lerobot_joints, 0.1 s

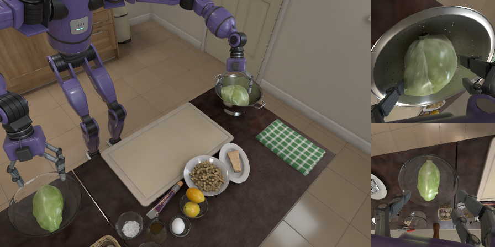R joints 102 90 -90 88 -89 61 -137, 649 -456 979, 26 -10 -96, 35 94 0, 108. L joints 72 78 -59 64 110 -51 -64, 706 453 888, 39 -26 -88, 80 57 19, 128. Torso joints 452. Camera 1232 -443 1714, -47 49 -74, 68 73 6
{"right_j1.pos": 101.9, "right_j2.pos": 90.1, "right_j3.pos": -89.5, "right_j4.pos": 87.7, "right_j5.pos": -89.4, "right_j6.pos": 61.3, "right_j7.pos": -136.7, "right_grip.pos": 84, "left_j1.pos": 72.2, "left_j2.pos": 78.0, "left_j3.pos": -59.4, "left_j4.pos": 63.7, "left_j5.pos": 110.3, "left_j6.pos": -51.5, "left_j7.pos": -63.6, "left_grip.pos": 100, "t1.pos": 451.7}

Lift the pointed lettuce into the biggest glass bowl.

{"right_j1.pos": 101.9, "right_j2.pos": 90.0, "right_j3.pos": -89.5, "right_j4.pos": 87.6, "right_j5.pos": -89.4, "right_j6.pos": 61.2, "right_j7.pos": -136.8, "right_grip.pos": 84, "left_j1.pos": 72.8, "left_j2.pos": 77.8, "left_j3.pos": -59.8, "left_j4.pos": 63.5, "left_j5.pos": 109.8, "left_j6.pos": -52.3, "left_j7.pos": -63.1, "left_grip.pos": 100, "t1.pos": 451.7}
